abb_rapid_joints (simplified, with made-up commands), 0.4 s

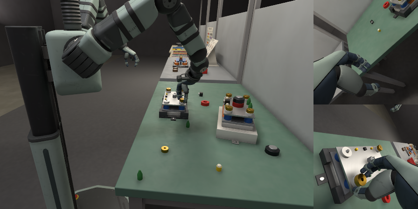R joints 132 19 11 101 -19 -33 -84, 477 -120 941, 0 0 -100, 2 100 0, 33, tips 12 17 104, 20 62 105, 5 62 105, -8 34 55. L joints 163 16 -55 127 -43 -14 -59, 374 389 1016, 0 0 -100, -94 34 -1, 37, tips 12 -15 105, 20 -64 105, 5 -64 105, -8 -34 55. Torso joints 724. Base. Camera 53 -863 1248, 34 86 -37, 93 -37 1
T_ROB_R: MoveAbsJ [132.3,18.6,11.0,101.4,-19.4,-32.9,-84.1], v10, fine, tool0;
T_ROB_R: g_MoveTo 33.0;
T_ROB_R: Set_thumb [12.5,16.6,104.2];
T_ROB_R: Set_index [19.9,62.0,105.5];
T_ROB_R: Set_middle [5.4,62.2,105.2];
T_ROB_R: Set_ring [-8.2,33.8,55.1];
T_ROB_L: MoveAbsJ [162.7,15.8,-54.5,127.3,-42.9,-14.0,-58.6], v10, fine, tool0;
T_ROB_L: g_MoveTo 37.2;
T_ROB_L: Set_thumb [12.2,-14.5,104.5];
T_ROB_L: Set_index [19.5,-64.3,105.0];
T_ROB_L: Set_middle [4.8,-64.4,105.4];
T_ROB_L: Set_ring [-8.3,-33.7,55.0];
Set_torso [723.7];
Set_base [0.0,0.0,0.0];

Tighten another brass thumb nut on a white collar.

T_ROB_R: MoveAbsJ [120.7,8.0,10.8,76.7,-33.0,-70.3,-109.2], v300, fine, tool0;
T_ROB_R: g_MoveTo 30.1;
T_ROB_R: Set_thumb [12.5,18.6,104.2];
T_ROB_R: Set_index [19.9,59.0,105.5];
T_ROB_R: Set_middle [5.4,59.2,105.2];
T_ROB_R: Set_ring [-8.2,34.0,55.0];
T_ROB_L: MoveAbsJ [162.8,15.8,-54.6,127.4,-42.9,-14.1,-58.7], v10, fine, tool0;
T_ROB_L: Set_thumb [12.3,-14.2,104.6];
T_ROB_L: Set_index [19.5,-64.4,105.0];
T_ROB_L: Set_ring [-8.3,-33.7,54.4];
Set_base [0.3,0.1,0.0];
